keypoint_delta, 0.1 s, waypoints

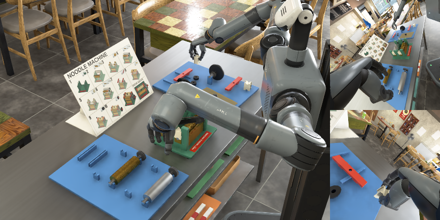R 172 1096 1983, 0 100 0, -87 0 49, 19, tips 16 30 123, 25 65 125, 6 65 125, -14 60 121. L 0 831 967, 1 100 0, 25 0 -97, 41, tips 16 -18 124, 26 -75 125, 6 -76 124, -15 -75 121. Base. Camera 1172, 0 59 81, 100 0 0

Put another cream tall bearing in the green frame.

R499433488488500508513500492t502512497i500494499m500496498r500501500 L500499499501501497498500506t501501500i500500500m500501500r500500500 B500500500
